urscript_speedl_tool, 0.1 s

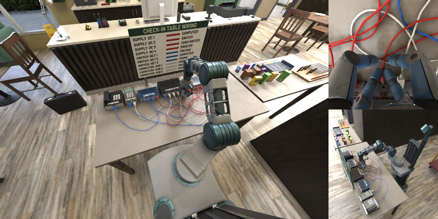R 172 676 654, 1 100 -5, -89 3 45, 22, tips 0 -28 158, 28 0 157, 0 14 159, -14 0 159. Base. Head -17 54. Camera 719, 0 81 59, 100 0 0

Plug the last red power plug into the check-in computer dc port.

speedl(in_tool([-0.023, 0.025, -0.001, 0.00, 0.00, -0.04]), a=5)
rq_move(244)
set_thumb([0.000, 0.000, 0.000])
set_index([0.000, 0.000, 0.000])
set_middle([0.000, 0.000, 0.000])
set_ring([0.000, 0.000, 0.000])
set_base([0.000, 0.000, 0.00])
set_head([0.00, 0.00])
